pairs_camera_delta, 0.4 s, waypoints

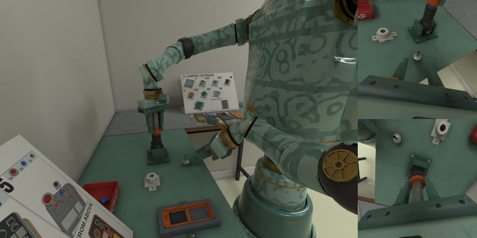R -89 37 654, 2 94 33, -74 24 -63, 37. L 65 129 599, -68 50 53, 43 -31 85, 46. Base. Camera 374, -2 -94 -33

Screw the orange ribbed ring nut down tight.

R: position x=+0 y=+1 z=+0 rotation rx=+0.0 ry=-0.4 rz=-0.2 grip=+11 | L: position x=+0 y=+0 z=+0 | base forward=+0 left=+0 turn_left=+0.0
